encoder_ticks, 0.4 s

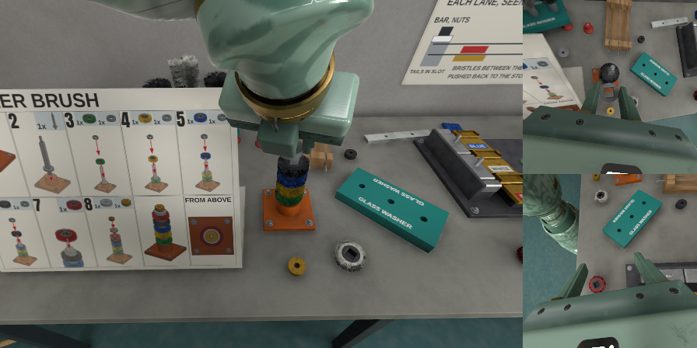R joints 120 80 -97 78 -96 128 -141, 464 -452 151, -10 62 -77, 98 18 1, 83. L joints 146 12 -98 115 -112 85 64, 465 -39 225, 51 -16 -84, -29 -96 0, 32. Torso joints 184. Base. Head 0 46. Camera 219 0 417, 70 0 -72, 0 -100 0
3411,2956,945,2937,961,3510,442,83,3704,2186,928,3358,773,3014,2772,32,184,0,0,2048,2049,2569

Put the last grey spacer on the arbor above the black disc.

3347,2932,928,2872,986,3452,387,83,3703,2186,926,3359,771,3013,2773,28,185,0,0,2048,2048,2569
